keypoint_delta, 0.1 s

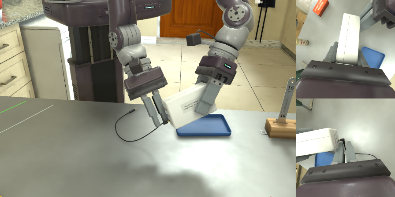R 30 341 545, 39 80 -46, -91 28 -30, 11. L 116 302 541, -42 83 -36, -22 30 93, 44. Camera 1284, 0 46 89, 100 0 0

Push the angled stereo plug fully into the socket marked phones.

R499497501508498502493503497 L500500500501497491496503510
